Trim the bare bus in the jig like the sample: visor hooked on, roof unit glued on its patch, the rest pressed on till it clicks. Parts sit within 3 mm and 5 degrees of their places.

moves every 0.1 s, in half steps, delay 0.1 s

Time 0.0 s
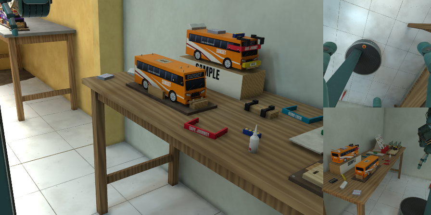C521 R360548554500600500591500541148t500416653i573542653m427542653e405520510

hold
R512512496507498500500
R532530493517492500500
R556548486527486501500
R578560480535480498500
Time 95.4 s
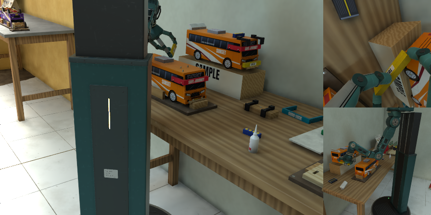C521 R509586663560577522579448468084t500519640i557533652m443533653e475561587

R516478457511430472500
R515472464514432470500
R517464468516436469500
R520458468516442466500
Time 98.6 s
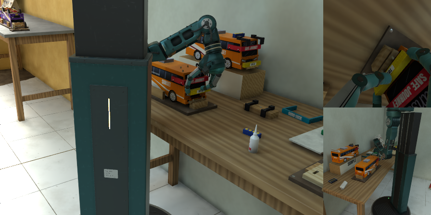C521 R543601553486598517442478578084t500519640i557533652m443533653e480566556

R498502501
R498506501
R498508504497500499500
R499510506
R498512504
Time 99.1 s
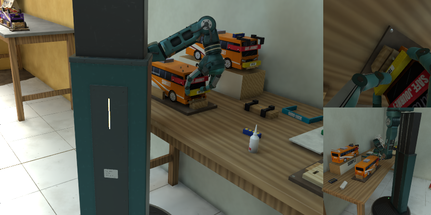C521 R543602554486598516442479578084t500519640i557533652m443533653e479566556

R498510504499500498500
R498508504
R499508503
R498510501
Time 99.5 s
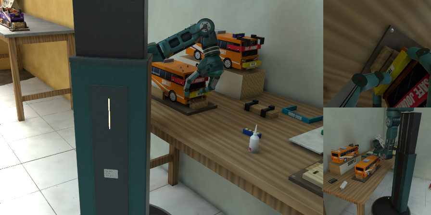C521 R543604554487598515441480579084t500519640i557533652m443533653e478567556

R498508501
R498506501
R500506500
R500506500
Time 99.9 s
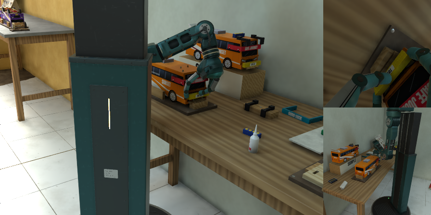C521 R542606555487598515442480579084t500519640i557533652m443533653e477567556

R500506500
R500506500
R500506500
R500504500
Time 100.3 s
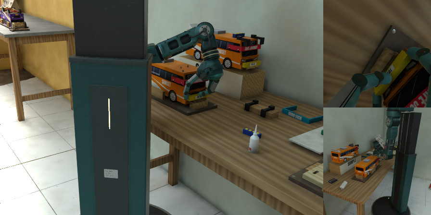C521 R542607555487598515441480579084t500519640i557533652m443533653e476567556

R500504500
R500504500
R500506500
R500506500
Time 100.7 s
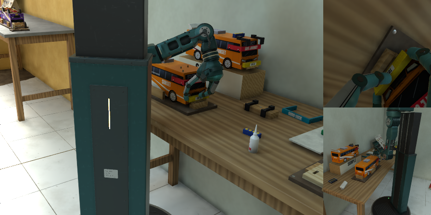C521 R542608555487598515442480579084t500519640i557533652m443533653e476567556

R498506501
R498508501
R498510501
R500510500
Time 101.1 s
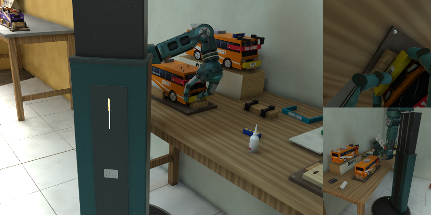C521 R542609555487598516441480579084t500519640i557533652m443533653e476567556

R500512500
R498514501
R501500502
hold
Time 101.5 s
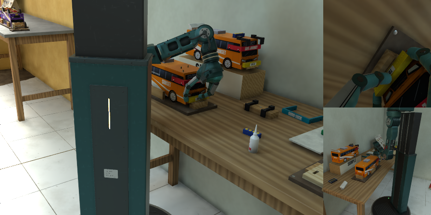C521 R542609555487598516441479578084t500519640i557533652m443533653e476567556

hold
hold
hold
hold
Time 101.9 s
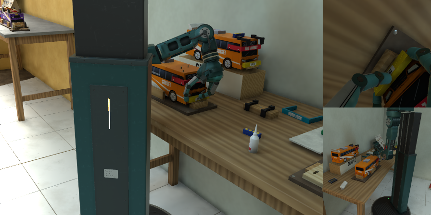C521 R542609555487598516441480578084t500519640i557533652m443533653e476567556

R498502501t500490503i500500501m500500501
Rt500490504i506504500m494504500
Rt500491504i507504500m493504500
Rt500497500i507504499m493504499
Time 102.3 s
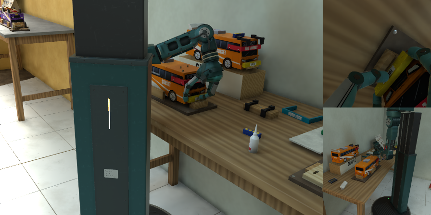C521 R542609555487598516441480579083t500512642i559534653m441534653e476567556

Rt500498500i506503500m494503500
Rt500499499i503502500m497502500
Rt500500498i501500500
Rt500503496m501500500
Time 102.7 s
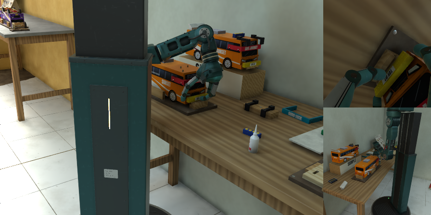C521 R542609555487598515442480579092t500508643i567539652m433539653e476567556

Rt500505494
Rt500504495
hold
Rt500501500
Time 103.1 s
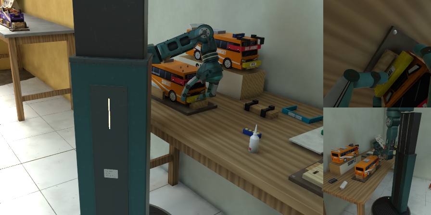C521 R542609555487598515442480579094t500512637i567538652m434538653e476567556

R502496499t500485509i474485500m526485500
R506474494t500449517i479488500m521488500
R514448491t500436514i490494499m510494499
R527422497498494494500t500443505i496498499m504498499
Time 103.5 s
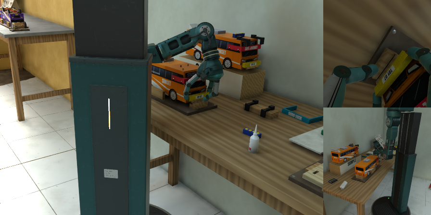C521 R543606554487598515442480579086t500480651i558533652m442533653e477567556

R534404509497488488500t500463499i501501500m499500500
R534396535495480482500t500476499i506504501m493504500
R527400561495474477500t500485500i509505501m490506501
R513412584497472476500
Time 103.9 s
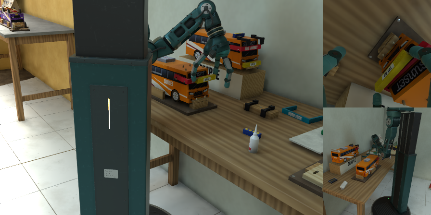C521 R550585559497599511431490572128t500428653i563536652m438536652e486565557

R500424597501470478500t500496500i503502500m498501500
R483440605503468482500t500499500i499500500
R469456609502466485500
R457472612503466489500
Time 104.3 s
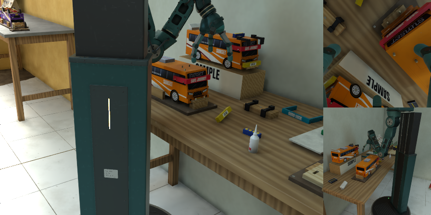C521 R549570580511599512416503554138t500423653i567539653m433539653e490564564

R446486610501468494500
R435498607501470497500
R429504604499470498500
R424508600499472498500
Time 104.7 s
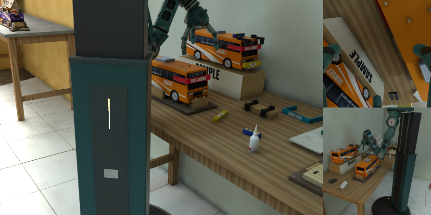C521 R537567604513598514406507533137t500423653i566538653m433538653e486564572

R421510597501476497500
R418508594502482496500
R417504593503484493500
R414502592505488492500
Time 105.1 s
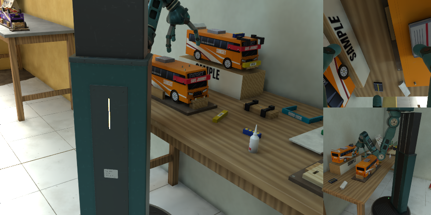C521 R519568625514598516402511517137t500423653i566538653m433538653e478564577

R414502592507490493500
R416506591507492496500
R414512589506494498500
R416520588504496502500
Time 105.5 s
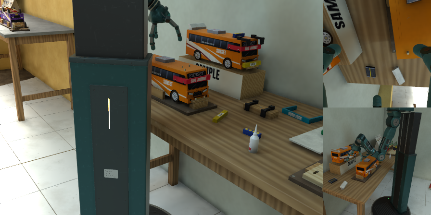C521 R501569645518596520402516511137t500423653i566538653m433538653e471562585

R417530586500496504500
R416544581496496509500
R419556574493498511500
R426570566488502515500
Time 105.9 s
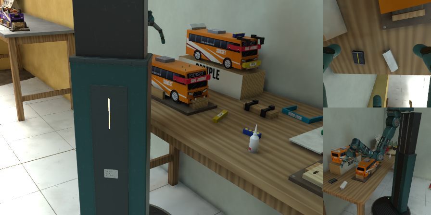C521 R482577663514597519401513508137t500423653i566538653m433538653e464557595

R431582555483506518500
R444588538480508517500
R459584521482508516500
R474570507486506511500
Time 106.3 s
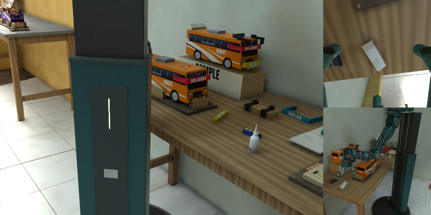C521 R468595673504600506401504512137t500423653i566538653m433538653e459550606

R488550500491504508500
R496526498496502505500
hold
R502502499
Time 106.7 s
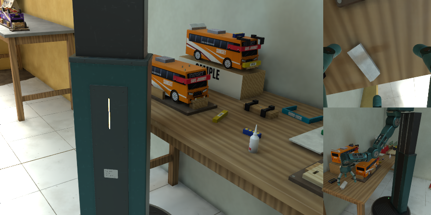C521 R465604673500600499401500514137t500423653i566538653m433538653e459547611

hold
hold
hold
Ri489493502m505497500
Ri485491503
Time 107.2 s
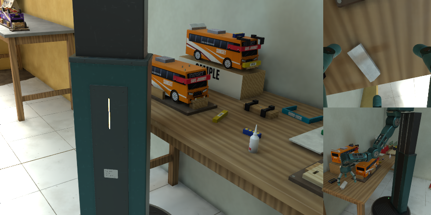C521 R465604673499600500401499514137t500423653i566538653m434538653e459547610

Ri486492503
Ri485491501
Ri485491500
Ri485491500
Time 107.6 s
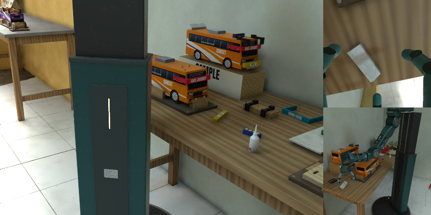C521 R465604673499600500401499514118t500423653i547527656m438536653e459547610

Ri485491498
Ri485492497
Ri486492497
Rt500499500i486492496
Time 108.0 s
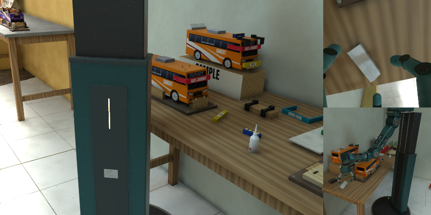C521 R465604673499600500401499514104t500423653i528516653m438536653e459547610

Rt500498500i486492495
Ri487492494
Rt500498500i487493493
Ri488493492
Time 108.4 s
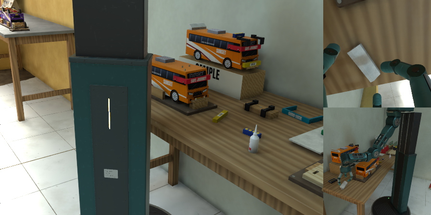C521 R465604673499600500401499514093t500421653i512507647m438536653e459547610

Ri488493492
Ri489494492
Ri490494493
Ri491495494
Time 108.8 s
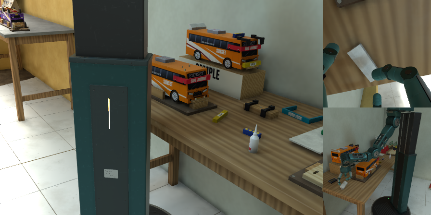C521 R465604673499600500401499514086t500420653i498499638m438536653e459547610

Ri493496495
hold
R500510500
R499524498
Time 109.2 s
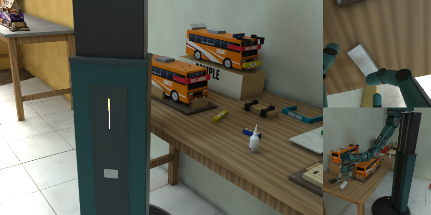C521 R465604673499600500401499514092t500420653i490494632m438536653e459547610

R499532498501500497500
R499536498
R497534499
R497532499
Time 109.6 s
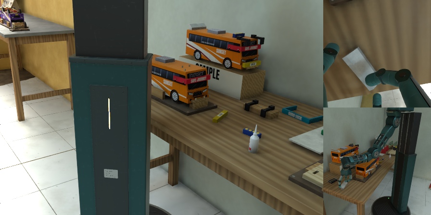C521 R465611672501600500401501514093t500420653i489494632m438536653e459547610

R500524500
R502516499
R500508500
hold
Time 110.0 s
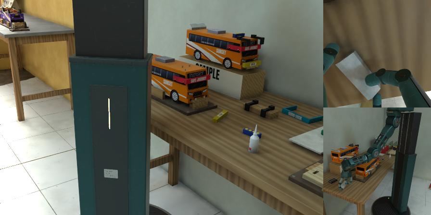C521 R465616672501600500401501514093t500420653i489494632m438536653e458546611

hold
hold
Rt500516500i520512521m504498500
hold
Rt500514499i515509515m504498500
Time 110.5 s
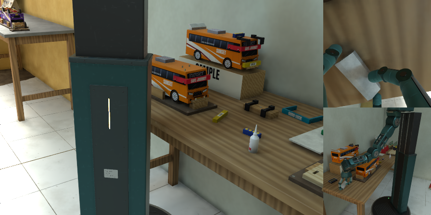C521 R465616672501600500401501514078t500429653i498499644m440534653e458546611

Rt500509499i502501504m504498500
Rt500509500i497498501m504498500
Rt500504500i499499499m501499500
Rt500511500i490494493m514492501
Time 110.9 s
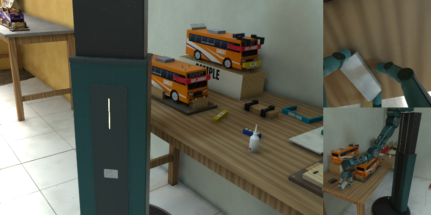C521 R465616672501600500401501514072t500441653i506503653m442533652e458546611

Rt500521498i481489484m528484499
Rt500528496i476486479m538479495
Ri484491486m537479495
Rt500527496i494496495m538479494
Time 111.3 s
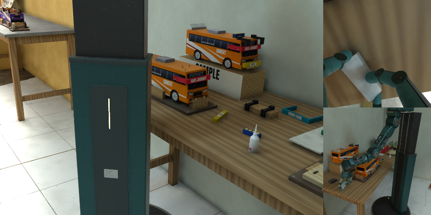C521 R465616672501600500401501514077t500443652i485491636m443533652e458546611

Ri501500503m537480495
Rm537480495
hold
Ri500500499m537480495
R501486502500498500500m537480495
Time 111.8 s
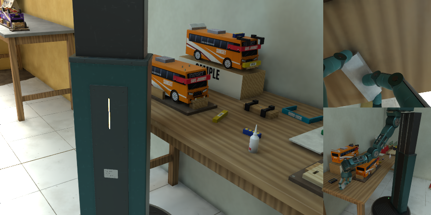C521 R465616672501600500401501514078t500443652i483490636m443533652e458546611

R499462503500496500500m537481495
R489440512499482503500i500500501m537481495
R471426525498460504500m537481495
R460426537498444504500m538481495
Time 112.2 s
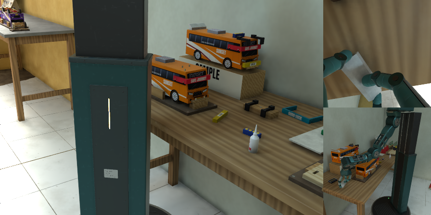C521 R464609673500600500400500508078t500443652i483490635m444533652e458547610

R454432543497434502500i499500499m538481495
R452438544497428499500m538481495
R453436546499426498500m538481495
R453434546500426500500m538482495
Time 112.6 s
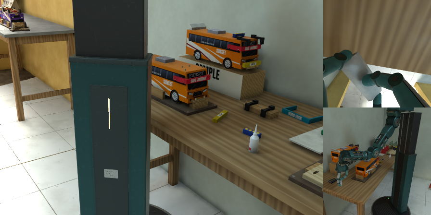C521 R454594682499600497408498461078t500443652i483490635m444533652e454543613

R454430543499428503500m538482495
R455430540500428504500m538482495
R454430539503426505500m538482495
R457434537505430504500m538482495
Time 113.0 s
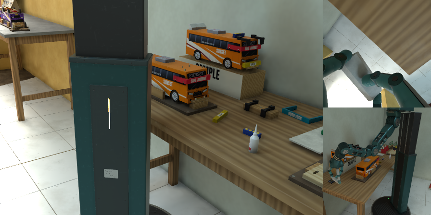C521 R444579692500600496442497419078t500443652i483490635m444533652e451537618

R464442532507438503500m538482495
R471452525506448501500m538483495
R478464518504462502500m538483495
R488478510502478503500i500500501m539483495
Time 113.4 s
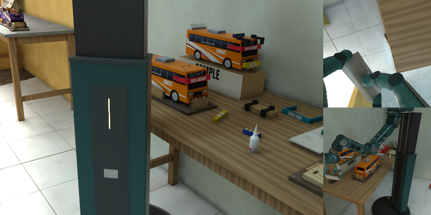C521 R436566699499600500486500401078t500443652i483490635m444533652e450532622

R496492505501490502500m539483495
Rm539483495
Ri500500499m539483495
Rm539483495
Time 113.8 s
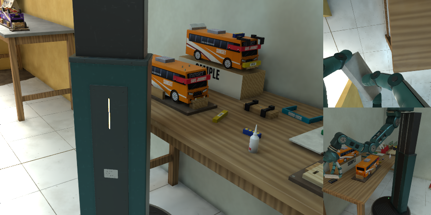C521 R434563700498600500497500400078t500443652i483490636m444533652e450530624

Rm539484495 B496500502
Rm539484495 B486500508
Ri500500501m539484495 B472500516
Rm539484495 B458499523
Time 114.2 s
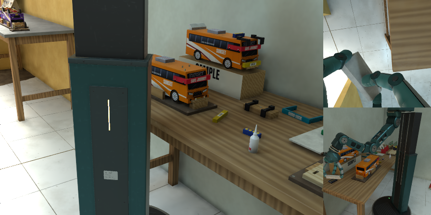C521 R431564697498600500498500400078t500443652i483490635m444533652e449530621

Rm539484495 B448499529
R498492488m539484495 B443498531
Ri500500499m539484495 B442498531
R501502502m539485495 B446499528
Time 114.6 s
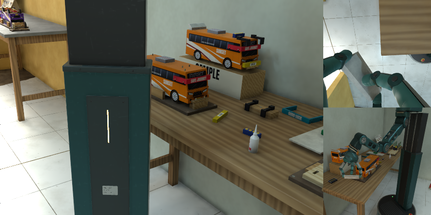C521 R415563669498600500507501400078t500443652i483490636m444533652e441530598

Rm540485495 B455499523
Rm540485495 B466499519
R501504506i500500501m540485495 B480500511
Rm540485495 B493500500
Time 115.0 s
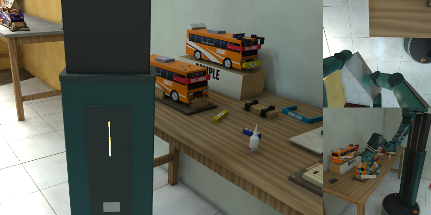C521 R406563647498600501513501401078t500443652i483490635m444533652e435531576

Rm540485494 B496500488
Rt499527496m540486495 B491500473
R504498500i500500499m540486495 B485500459
Rt499528496m540486495 B480501447
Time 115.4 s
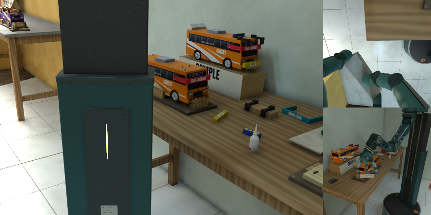C521 R414564649499600500508500400078t500443652i483490636m444532652e438531573

R504492491t499528496m540486495 B476501438
Rt499528496i500500501m540486495 B473501432
R501502502500502500500t499528496m540486495 B471502427
Rt499528496m540486495 B471502425
